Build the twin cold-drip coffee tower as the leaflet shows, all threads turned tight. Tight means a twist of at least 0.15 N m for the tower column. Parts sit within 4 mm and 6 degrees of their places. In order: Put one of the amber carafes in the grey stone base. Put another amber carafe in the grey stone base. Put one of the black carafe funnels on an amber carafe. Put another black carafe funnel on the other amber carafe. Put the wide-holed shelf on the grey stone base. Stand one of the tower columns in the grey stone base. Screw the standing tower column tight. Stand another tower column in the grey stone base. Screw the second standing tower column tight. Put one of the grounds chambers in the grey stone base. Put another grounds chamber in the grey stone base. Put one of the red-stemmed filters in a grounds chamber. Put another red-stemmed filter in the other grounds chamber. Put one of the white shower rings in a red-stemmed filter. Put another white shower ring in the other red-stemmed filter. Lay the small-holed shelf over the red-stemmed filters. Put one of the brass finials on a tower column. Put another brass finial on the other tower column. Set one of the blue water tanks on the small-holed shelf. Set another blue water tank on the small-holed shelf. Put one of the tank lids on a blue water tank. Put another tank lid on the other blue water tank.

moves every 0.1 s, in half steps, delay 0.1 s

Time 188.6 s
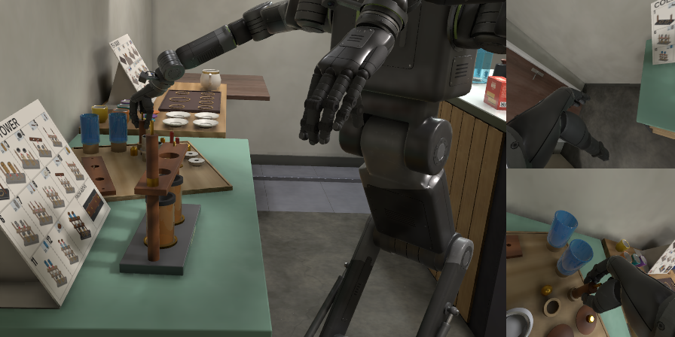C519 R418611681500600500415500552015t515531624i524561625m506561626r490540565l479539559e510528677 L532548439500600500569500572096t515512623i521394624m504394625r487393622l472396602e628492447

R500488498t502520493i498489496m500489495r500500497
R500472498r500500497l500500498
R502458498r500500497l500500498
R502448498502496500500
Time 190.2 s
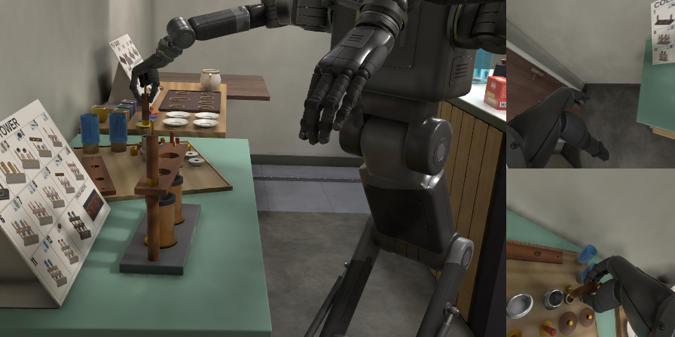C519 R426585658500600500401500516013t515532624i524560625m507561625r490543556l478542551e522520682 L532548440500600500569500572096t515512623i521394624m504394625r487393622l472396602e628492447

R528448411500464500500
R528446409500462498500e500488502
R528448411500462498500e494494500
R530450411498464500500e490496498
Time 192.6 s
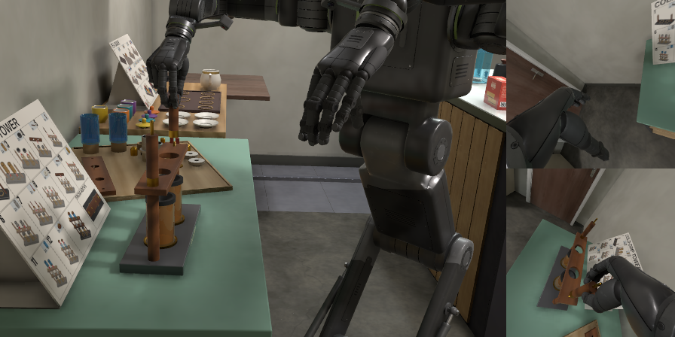C519 R461565553500600500471500404013t515532624i524560625m507561625r490543556l478542551e478515654 L532548439500600500569500572096t515512623i521394624m504394625r487393622l472396602e628492447

hold
hold
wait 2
R502498502
hold
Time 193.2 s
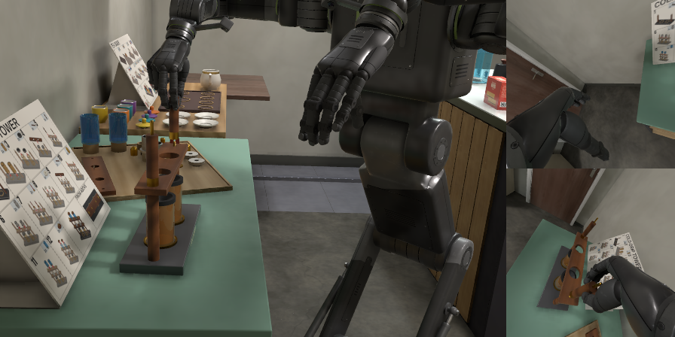C519 R461566553500600500471500404013t515532624i524560625m507561625r490543556l478542551e478515654 L532548439500600500569500572096t515512623i521394624m504394625r487393622l472396602e628492447

hold
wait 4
R504502502
R504508504502500500500
R502512502
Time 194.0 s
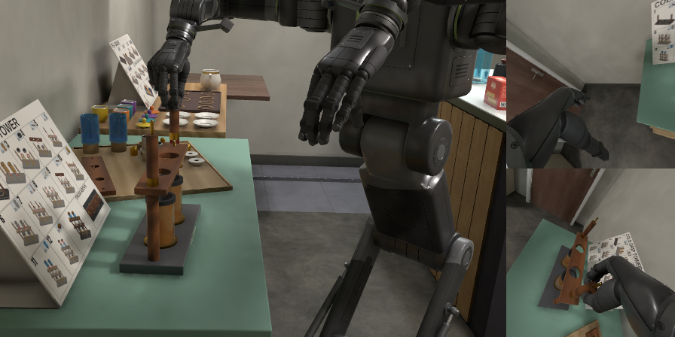C519 R461567554500600500471500404013t515532624i524560625m507561625r490543556l478542551e478515654 L532548439500600500569500572096t515512623i521394624m504394625r487393622l472396602e628492447

R502514500
R502510500
R502506500
hold
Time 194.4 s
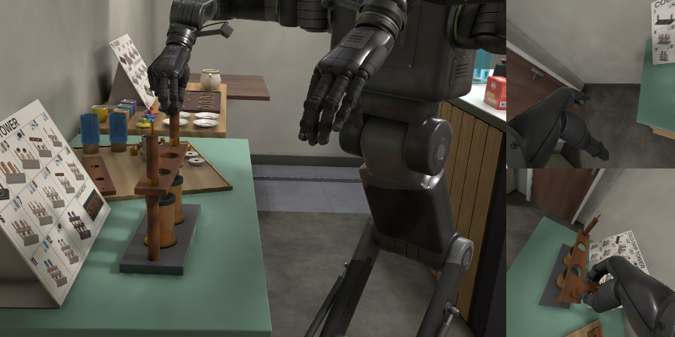C519 R461570554500600501471500404013t515532624i524560625m507561625r490543556l478542551e478515654 L532548439500600500569500572096t515512623i521394624m504394625r487393622l472396602e628492447

hold
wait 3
R504500500500508500500
R504500500500518500500
R502500500500538500500
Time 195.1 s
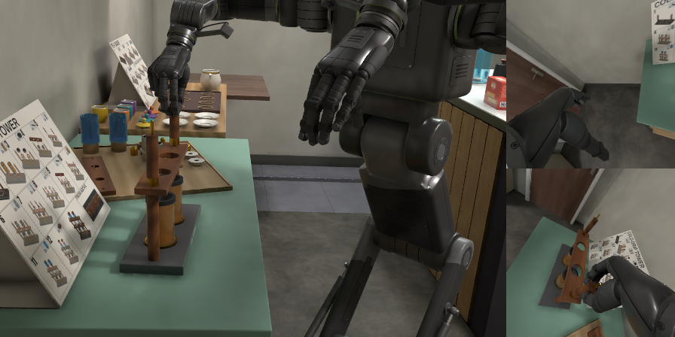C519 R461570554500600500469500405013t515532624i524560625m507561625r490543556l478542551e478515654 L532548439500600500569500572096t515512623i521394624m504394625r487393622l472396602e628492447

R504500500500558500500
R504500500500574500500
R504500500500586500500
R504500500500590500500e455498435
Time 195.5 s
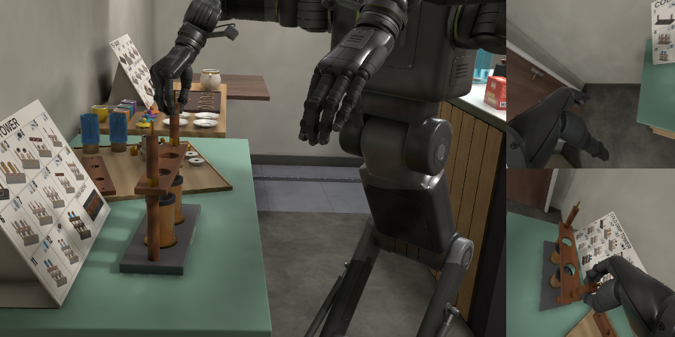C519 R461570554500600500435500424013t515532624i524560625m507561625r490543556l478542551e476515652 L532548439500600500569500573096t515512623i521394624m504394625r487393622l472396602e628492447

R504500498500592500500
R504498498502590500500
R504498500502590500500
R504498500502592500500
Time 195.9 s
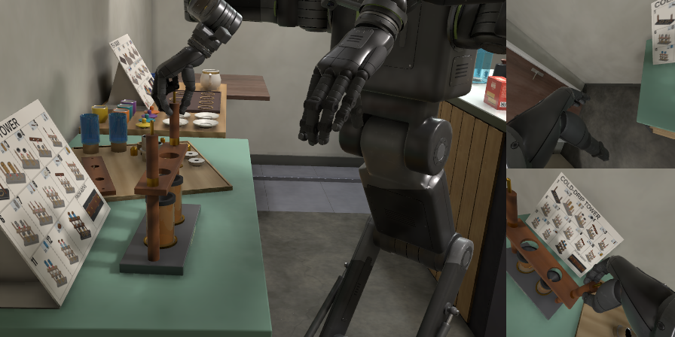C519 R461570554500600500402500480013t515532624i524560625m507561625r490543556l478542551e467516636 L532548439500600500569500572096t515512623i521394624m504394625r487393622l472396602e628492447

R504498500502586500500e474504408
R504498500502554502500t504520493
hold
hold
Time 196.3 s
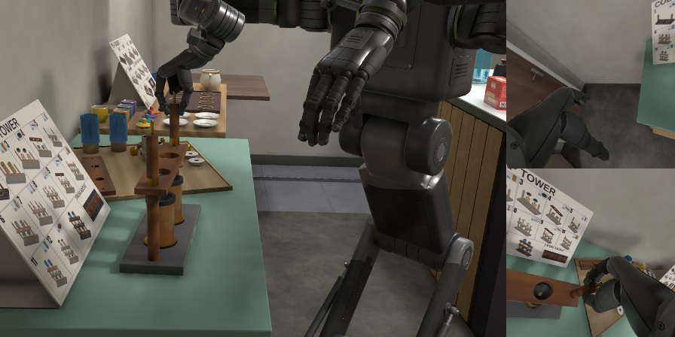C519 R461570554500600500406500535013t515532624i524560625m507561625r490543556l478542551e462517619 L532548439500600500569500572096t515512623i521394624m504394625r487393622l472396602e628492447

hold
R504498500500498500500t502515495i498492497m499491496e500492498
R504498500500494500500t501505499i499497499m500497499e500482502
R504498500500478500500t500499500i500501500m500501500e502480520
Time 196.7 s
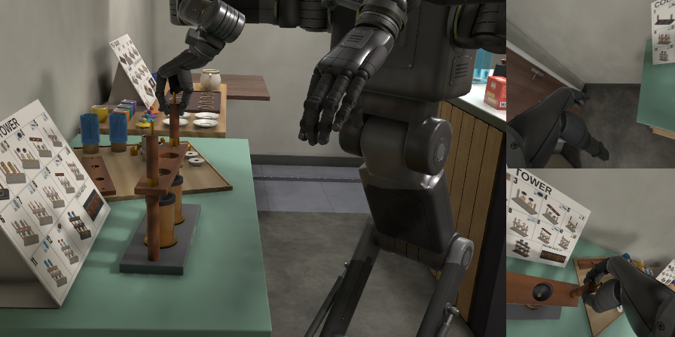C519 R461570554500600500407500536013t516532624i524560625m507561625r490543556l478542551e462516619 L532548439500600500569500572096t515512623i521394624m504394625r487393622l472396602e628492447

R504498500500458500500t500499500i500501500
R502498500500432498500t500498500i500501500m500502500
R502498500498412498500t500497500i500501500m500502500
R502498502498402500500t500495500i500505500m500504500r500499501l500499501
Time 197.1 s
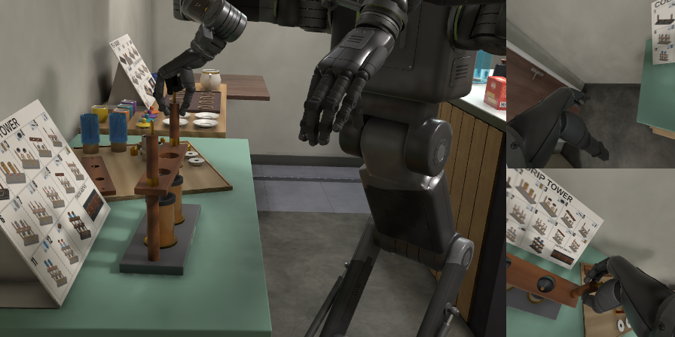C519 R461570553500600501400500507018t516530624i524563626m506564626r490543556l478542551e464514627 L532548439500600500569500573096t515512623i521394624m504394625r487393622l472396602e628493447

R502496502498400502500m500504500r500499502l501498503
R502496502498404500500t499498500i499504500r500498506l501498505
R500496502498408500500m500501500r500499504
R500496500498414500500r500497504
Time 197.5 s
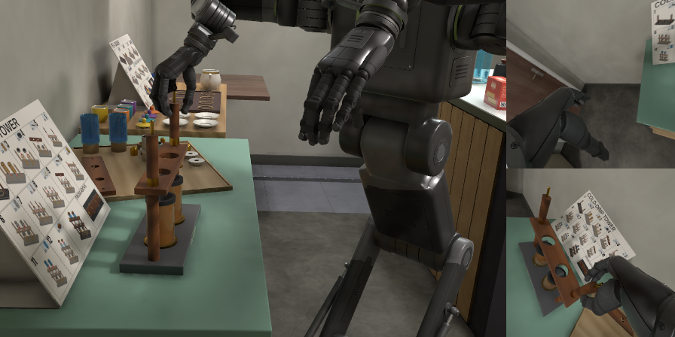C519 R462570554500600501421501439027t516526624i524567625m506568626r490542559l479540554e473515647 L532548439500600500569500572096t515512623i521394624m504394625r487393622l472396602e628493447

R498496500498420500500r500498503l500500502
R498498500498422500500r500499503
R500498500498424500500l500500502
R500498500498424500500r500500502l500500502
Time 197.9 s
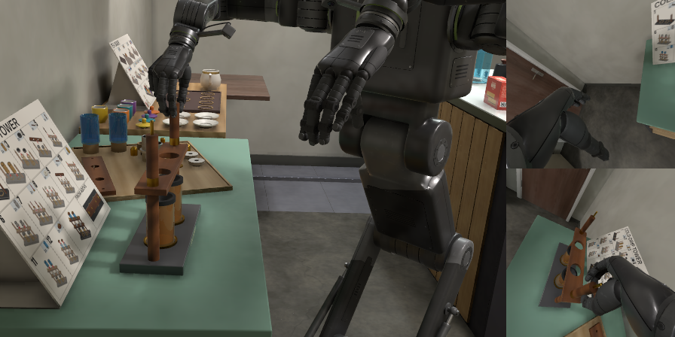C519 R461570554500600501472501404027t515526624i523568625m506568626r490539563l479539557e478515654 L532548439500600500569500572096t515512623i521394624m504394625r487393622l472396602e628493447

R500498500500420500500r500501502
R502498498500414500500e469496459
R502498498500408500500
R502496498500402500500
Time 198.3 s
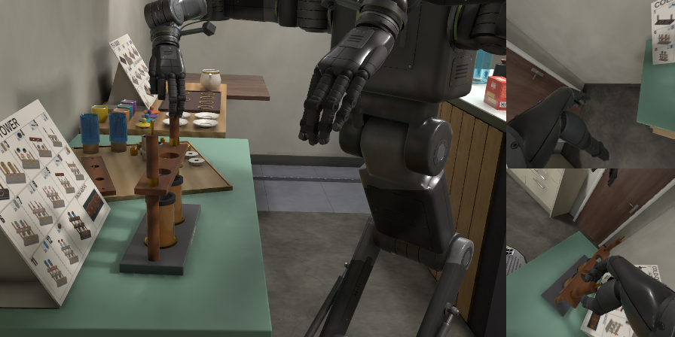C519 R461570554500600500530500405027t515526624i523568625m506568626r490540566l478539559e474515649 L532548439500600500569500572096t515512623i521394624m504394625r487393622l472396602e628492447

R502498500500400500500e459498425
R502498500500400500500
R502498500500398500500
R504498500502398500500e468492411
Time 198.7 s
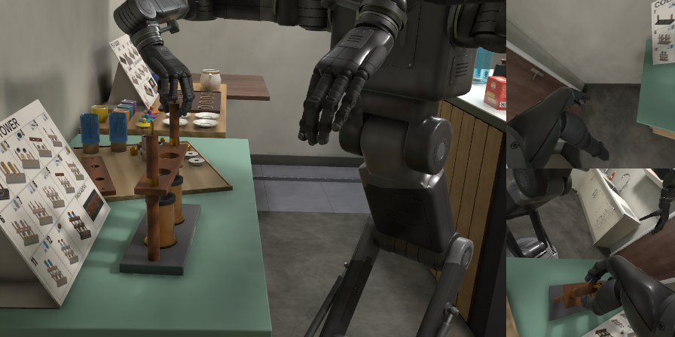C519 R461569554500600499586500449027t515526624i523568625m506568626r490540566l478539559e466515634 L532548439500600500569500572096t515512623i521394624m504394625r487393622l472396602e628492447

R502498500502420500500
R502496502502458502500
hold
hold
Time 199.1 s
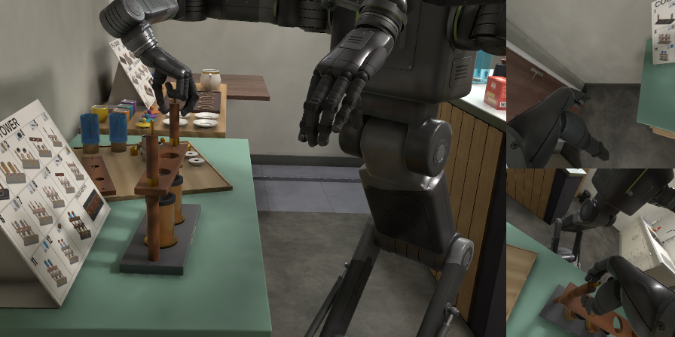C519 R461569553501600500600499503027t515526624i523568625m506568626r490540566l478539559e462514620 L532548439500600500569500572096t515512623i521394624m504394625r487393622l472396602e628493447

hold
R500498500500500500500
Rt500502500i500497500m500497500
Rt500504500i500495500m500494500
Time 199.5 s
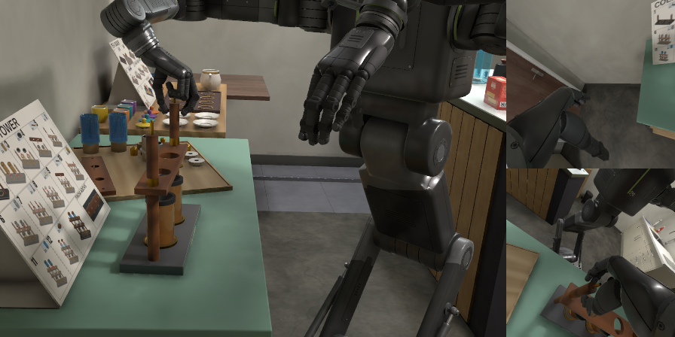C519 R461569554500600500600500503027t515526624i523568625m506568626r490540566l478539559e462514620 L532548439500600500569500573096t515512623i521394624m504394625r487393622l472396602e628493447

Rt500504500i500495500
R504498502t500504500i500495500m500494500
Rt500504500
Rt501511497i499494498m500495497r500500499
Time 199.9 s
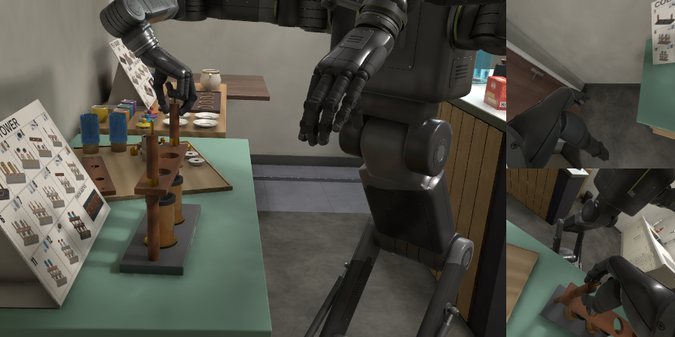C519 R461569554500600500600500503018t515529624i524563626m506562626r490540566l478539559e462514620 L532548439500600500569500572096t515512623i521394624m504394625r487393622l472396602e628493447

R502498500500504500500t503525490i498488495m499489494r500500497l501500497
R502498500500520500500t504531487i498486494m499487493
R502498502500538500500t503528488m499488494r500500497
R504498502500564502500t504529488i497485494m499487494r500500497l501501498e515498554
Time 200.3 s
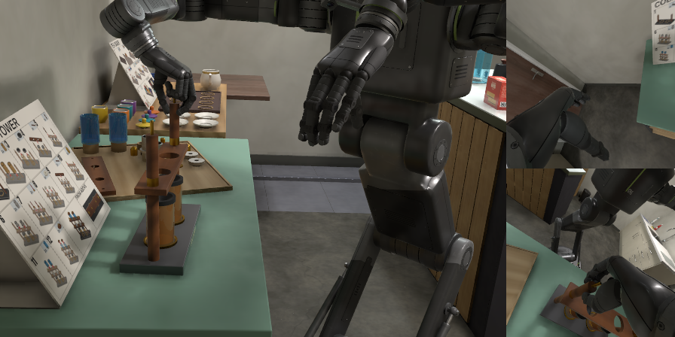C519 R461569553500600500600500497013t515532624i524561625m506560624r490540563l479539557e462514621 L532548439500600500569500572096t515512623i521394624m504394625r487393622l472396602e628493447

R504498502500586502500t504528489i497485495l501501498
R504498502500598500500t505526490i497486495m500488495r500500497l500500498
R504498500498602500500t505524491i498488496m501490496l500500498
R504498500498600500500t505521492i498489496m500491496r500501497l500500498
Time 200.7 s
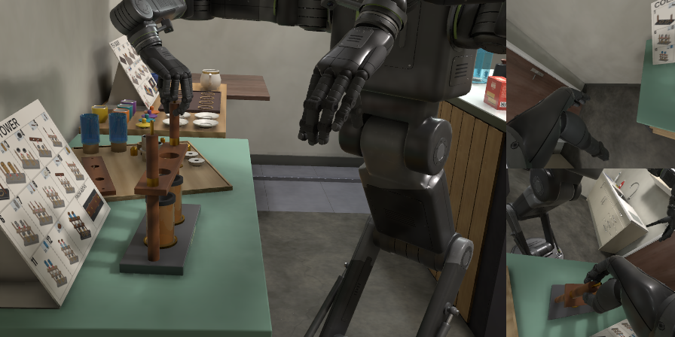C519 R461569554500600501582500442013t513532624i523560625m505559624r490540560l479540554e467514635 L532548439500600500569500572096t515512623i521394624m504394625r487393622l472396602e628492447

R504498500500600500500t504519494i499491497m500493497l500501498
R504498500500594500500t504517494i499492497
R504498500498584500500t504516495m500494498r499501498l500501499
R506498500498580500500t504515496l500501499
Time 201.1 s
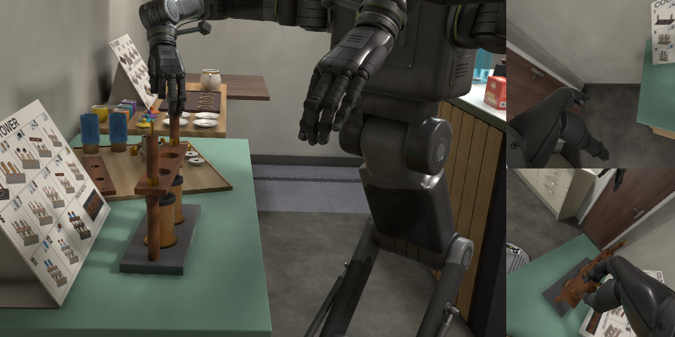C519 R461569554500600501522501402013t513532624i524560625m506560625r491541558l479541552e475515650 L532548439500600500569500573096t515512623i521394624m504394625r487393622l472396602e628492447

R506498500500580502500t504516495r499501499
R506498498500578502500t505517494i498491497m500493497r500502499
R504498498500578500500
R504498498500582500500t505517494
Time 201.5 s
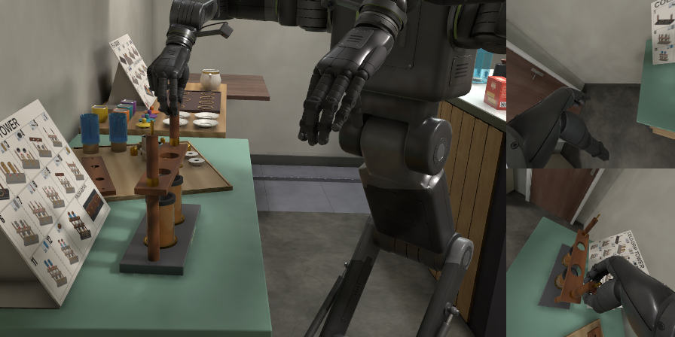C519 R461570554500600500464500407013t513532624i524561625m506560625r490542556l478542551e478515654 L532548439500600500569500572096t515512623i521394624m504394625r487393622l472396602e628492447

R504498498502588500500t505519494i497490497m500492497e467494457 Le500502500
R504498498502592500500t505520493i497489496
R504498498502598502500m500491496
R504498496500602502500t505519493
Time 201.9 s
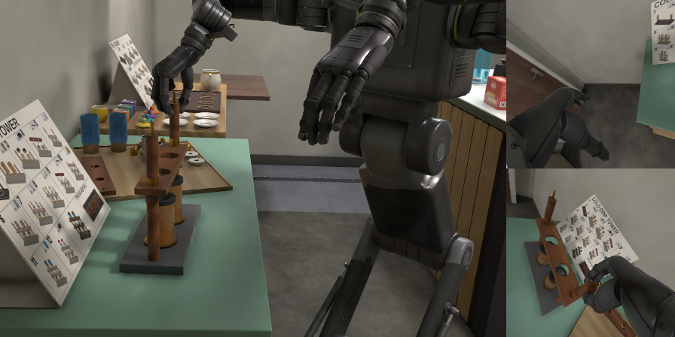C519 R461570554501600500415501447013t514532624i524561625m506560625r490543556l478542551e472514646 L532548439500600500569500572096t515512623i521394624m504394625r487393622l472396602e628492447

R504498496500602502500e452494387
R502498496502600500500
R502498496502582500500
R504496498502544502500
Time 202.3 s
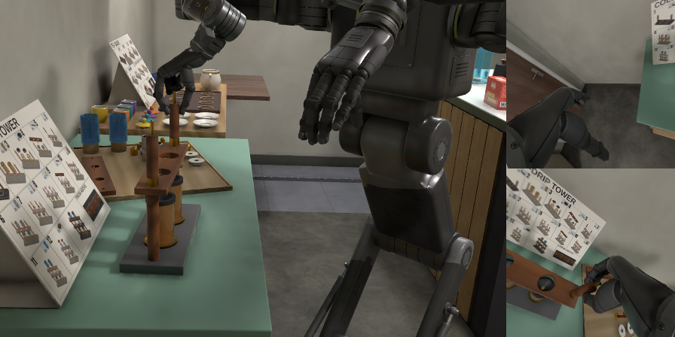C519 R461570554500600499402501519013t514532624i523561625m506560625r490543556l478542551e463513624 L532548439500600500569500572096t515512623i521394624m504394625r487393622l472396602e628492447

R502496498t505521493
Ri498488496
hold
Rt503512497i499493498m500495498
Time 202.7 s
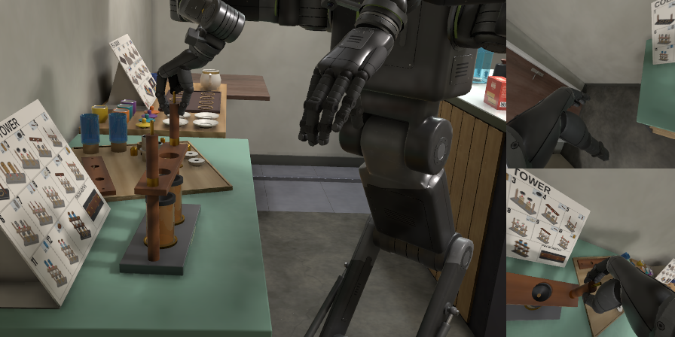C519 R461570554500600500407500537013t514532624i524561625m506560625r490543556l478542551e462514619 L532548439500600500569500572096t515512623i521394624m504394625r487393622l472396602e628492447

R502498498500496500500t500501500i500499500m500499500
R502498498500488500500t500499500i500501500m500501500
R502498498500470500500t500499500i500502500m500502500
R502498498500448500500t500498500i499502500m500502500e511492548
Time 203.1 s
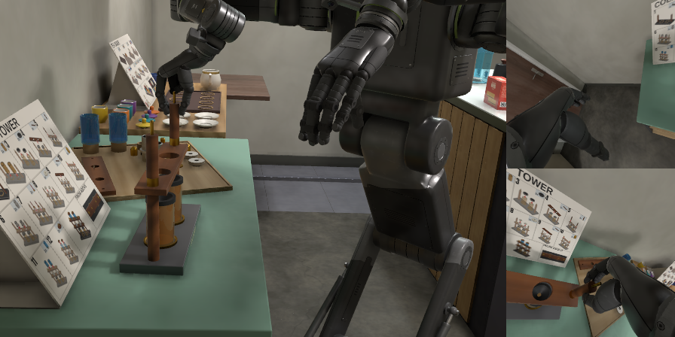C519 R461570554500600500406500534016t514530624i524562626m506561625r490543556l478542551e462514620 L532548439500600500569500572096t515512623i521394624m504394625r487393622l472396602e628492447

R502498500500422500500t500498500i499502500m500502500
R502498502500406500500t500496499i500503499m500503499
R504496504500402500500m500503499
R502496504498400500500t501498500i500502500m500503500r500499501l500499501
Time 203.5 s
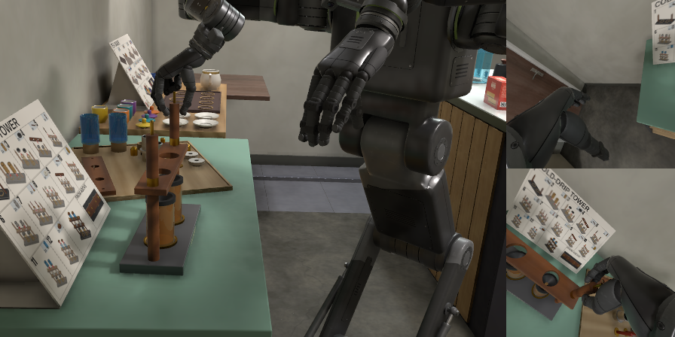C519 R461570553500600501402500482022t514528624i523565625m506564625r490543556l478542551e466514634 L532548439500600500569500573096t515512623i521394624m504394625r487393622l472396602e628492447

R500498502498404500500i500502501r500499502l500500503
R500498500498410500500r500498506l500499503
R500498500498416500500m500501500r500499504l501498506
R500498500498422500500r500499507
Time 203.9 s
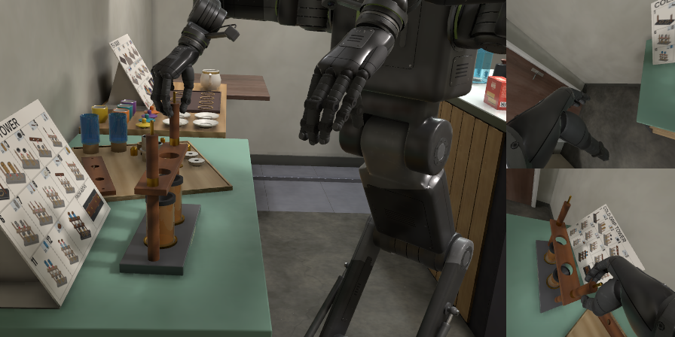C519 R461570554500600501438501422027t514526624i524567625m506567625r490542558l478541553e476515651 L532548439500600500569500573096t515512623i521394624m504394625r487393622l472396602e628492447

R500498500498424500500l500500503
R500498500500424500500r500499503l500500502
R500498500500422500500r500500502
R502498500500416498500r500500501
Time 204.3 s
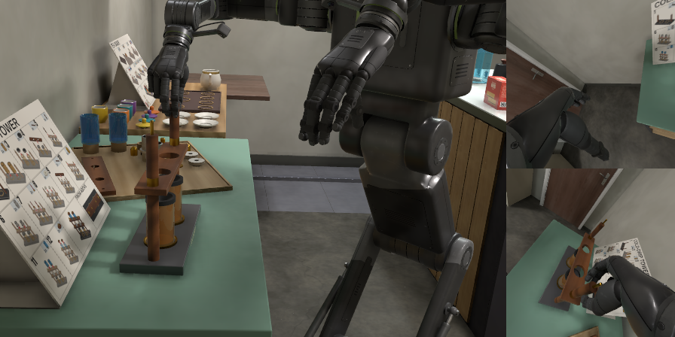C519 R461570554500600500490500400027t515526624i524568626m506568625r490540565l478540558e478515654 L532548439500600500569500572096t515512623i521394624m504394625r487393622l472396602e628492447

R502498500500410498500e469494457 Le502500500
R502498498500406500500
R502496498500402500500
R504498500500398500500
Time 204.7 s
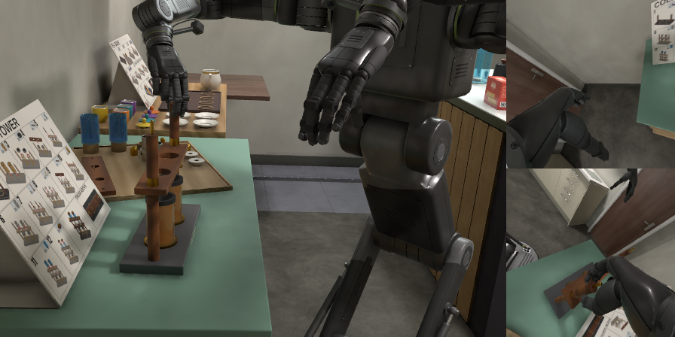C519 R461569554500600500552500415027t515526624i524568626m506568625r490540566l478539559e471514645 L532548439500600500569500572096t515512623i521394624m504394625r487393622l472396602e628492447

R504498500500400500500e462494419
R504498500500400500500
R502498500500404500500
R502498500502434500500
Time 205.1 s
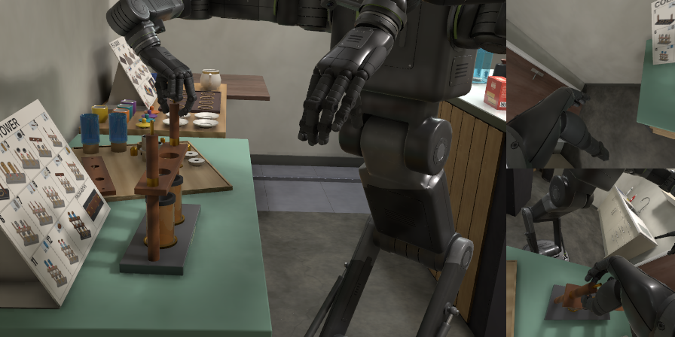C519 R461569554500600499596499474027t515526624i524568626m506568625r490540566l478539559e464513627 L532548439500600500569500572096t515512623i521394624m504394625r487393622l472396602e628492447

R502498502502472502500
hold
hold
hold
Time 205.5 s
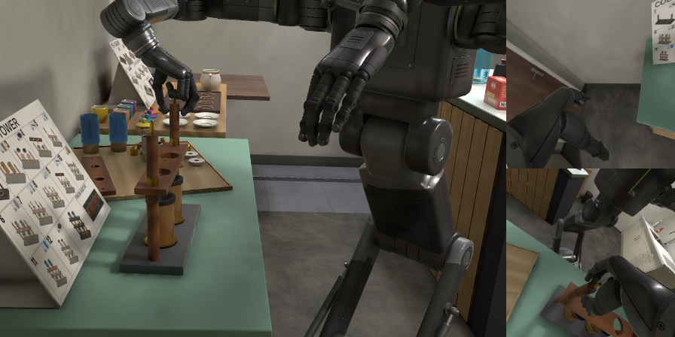C519 R461569554500600500600500503027t515526624i524568626m506568625r490540566l478539559e462514620 L532548439500600500569500572096t515512623i521394624m504394625r487393622l472396602e628492447

hold
Rt500503501i500495500m500496501
Rt500504501
Rt500504500i500494500m500495500
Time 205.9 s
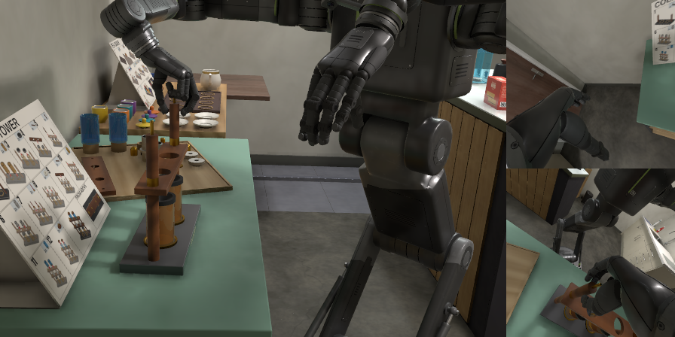C519 R461569554500600500600500503026t515526624i524567626m506567625r490540566l478539559e462514620 L532548439500600500569500573096t515512623i521394624m504394625r487393622l472396602e628492447

Rt500506500i500496500m500495500
R502498502500502500500t501510497i499495498m500495498r500500499
R502498500500504500500t503522492i498490496m500491495r500500497l501500498
R504498500500520500500t504528488i498487495m499488494
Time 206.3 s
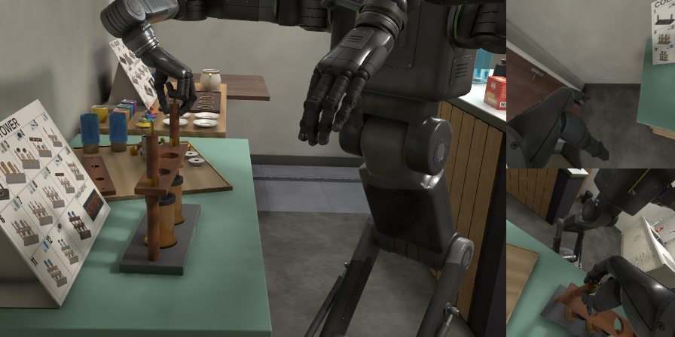C519 R461569554500600500600500503016t514530625i524561626m506561626r490540566l478539559e462514620 L532548439500600500569500572096t515512623i521394624m504394625r487393622l472396602e628492447

R504498500500540500500t503525490i498488496m499490495r500500497l501500497e507494532
R504496502500566500500t503527489i498487495m499489495r500500497
R504496502500588500500r500500497l501500498
R506496500498600500500t504525490m500490496r500500497l500500498
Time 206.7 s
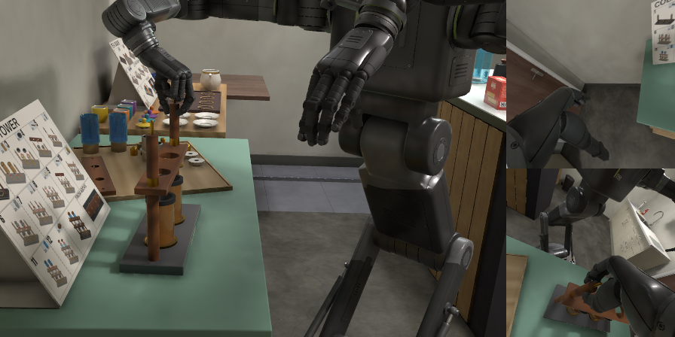C519 R461570554500600501596500474013t514532624i524561625m505560624r490540562l479539556e464513627 L532548439500600500569500572096t515512623i521394624m504394625r487393622l472396602e628492447

R504496500498602502500t504523491i498488496m501491496r500500497l500500498
R504496500500602500500t504522492i498489497m501492497l500500498
R504498500500600500500t504520493i498490497m500492497r500501498l500501498
R504498500500592500500t504519494m500493497
